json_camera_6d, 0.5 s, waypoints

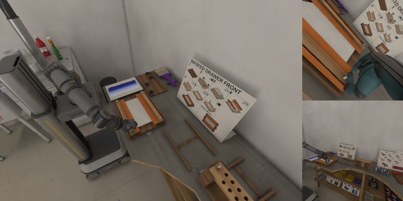R -111 164 756, 7 70 71, 89 -37 28, 4, tips 14 27 90, 15 50 91, 6 38 53. Base. Camera 703, -5 -71 -71
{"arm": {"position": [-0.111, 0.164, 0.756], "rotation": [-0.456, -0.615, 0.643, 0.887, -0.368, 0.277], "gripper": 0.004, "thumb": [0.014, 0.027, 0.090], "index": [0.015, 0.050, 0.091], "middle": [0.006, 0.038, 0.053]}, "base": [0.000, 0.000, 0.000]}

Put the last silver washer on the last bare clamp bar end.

{"arm": {"position": [-0.111, 0.170, 0.762], "rotation": [-0.458, -0.612, 0.645, 0.887, -0.363, 0.286], "gripper": 0.001, "thumb": [0.015, 0.032, 0.088], "index": [0.016, 0.047, 0.090], "middle": [0.006, 0.037, 0.054]}, "base": [0.000, 0.000, 0.000]}
